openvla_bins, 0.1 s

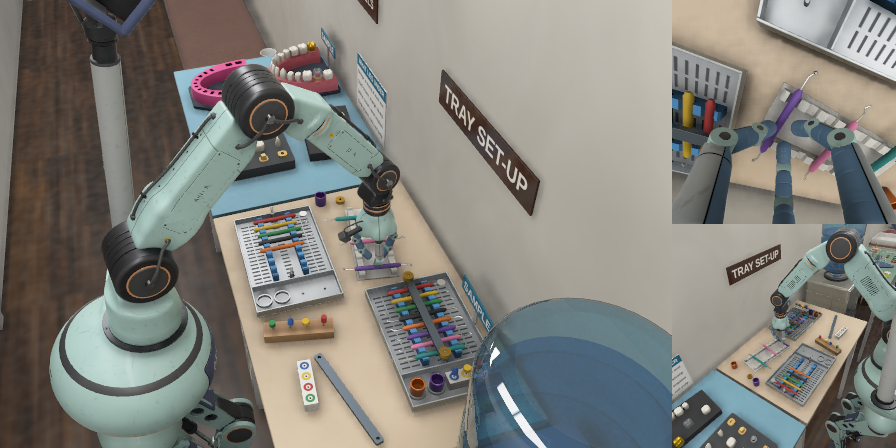R 93 75 1575, 3 73 68, -10 -67 73, 21, tips 0 -19 146, 16 9 146, -16 9 146. Base. Camera 1168, -2 -74 -67

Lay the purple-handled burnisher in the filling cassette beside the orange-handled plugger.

129 130 129 128 127 129 39 128 128 128 128 128 128 128 128 128 128 128 128
